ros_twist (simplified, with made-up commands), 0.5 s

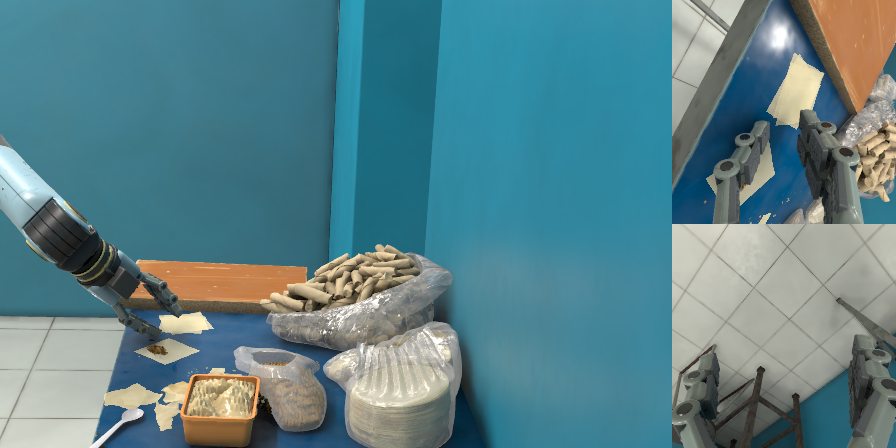R 628 -241 889, 0 0 -100, 0 100 0, 104. L 591 369 757, 10 70 -71, 11 70 71, 28. Camera 1767 -634 1383, -62 73 -29, 75 66 4

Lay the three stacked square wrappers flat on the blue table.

right_twist: {linear: {x: 0.000, y: 0.000, z: 0.000}, angular: {x: 0.00, y: 0.00, z: 0.00}}
right_gripper: {position: 0.104}
left_twist: {linear: {x: -0.010, y: -0.071, z: 0.133}, angular: {x: 0.00, y: 0.00, z: 0.00}}
left_gripper: {position: 0.028}
